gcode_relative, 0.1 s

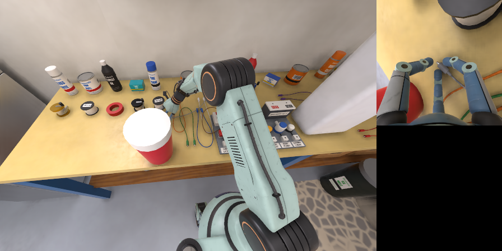R 549 317 25, -4 57 -82, 6 -82 -57, 22, tips 0 -22 146, 17 7 147, -16 6 147. Base. Head -5 55. Camera 41 204 639, 57 -5 -82, -9 -100 0

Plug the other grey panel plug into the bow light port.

G91 G1 X0.6 Y-4.3 Z8.8 A0.9 B0.1 C0.0 S27.9
